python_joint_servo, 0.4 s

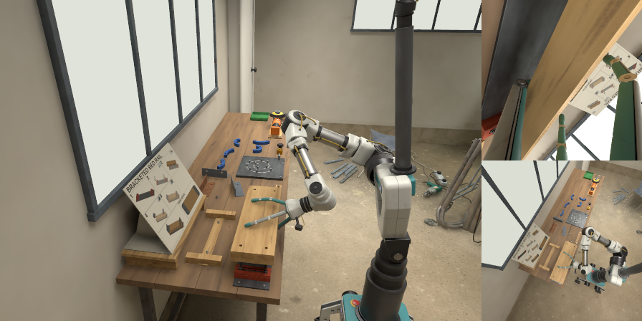R joints 122 5 -107 125 -134 97 -58, 566 70 104, 88 0 -48, 48 1 88, 127, tips 0 -11 200, 86 50 198, -86 50 199. Torso joints 213. Base. Camera 432 1161 907, 16 -89 -43, -98 -18 0
arm.servo_j([2.137, 0.090, -1.872, 2.176, -2.335, 1.698, -1.007])
arm.gripper.move(0.127)
arm.move_thumb(0.000, -0.011, 0.200)
arm.move_index(0.086, 0.050, 0.198)
arm.move_middle(-0.086, 0.050, 0.199)
torso.move(0.213)
base.move(0.000, 0.000, 0.000)

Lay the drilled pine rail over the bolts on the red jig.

arm.servo_j([2.126, 0.085, -1.879, 2.178, -2.343, 1.701, -0.999])
arm.gripper.move(0.124)
arm.move_thumb(0.000, 0.007, 0.193)
arm.move_middle(-0.087, 0.050, 0.198)
